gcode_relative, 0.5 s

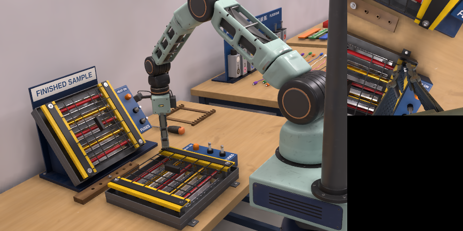R 592 -127 93, 0 0 -100, 63 -77 0, 8. Base. Camera -316 909 714, 60 -72 -36, -79 -61 -8

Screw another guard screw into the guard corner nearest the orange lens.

G91 G1 X-1.6 Y3.1 Z0.3 A0.0 B0.0 C0.0 S0.0
